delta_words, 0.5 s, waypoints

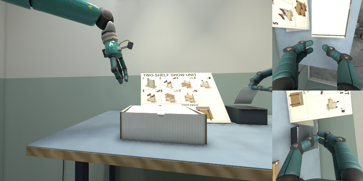R 527 -23 483, -39 46 80, 10 -84 53, 0, tips 0 -6 145, 12 7 146, -12 7 147. L -58 -50 448, 27 95 16, -16 21 -96, 24, tips 0 21 145, 12 -20 146, -12 -20 146. Base. Camera 151, 0 -1 100, 100 0 0

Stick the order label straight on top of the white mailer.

R left 106 up 20 near 23 tipaway 3 open 1t500508497i500495498m500493497 L right 0 open 1t500500500i500500500m500500500 B500500500
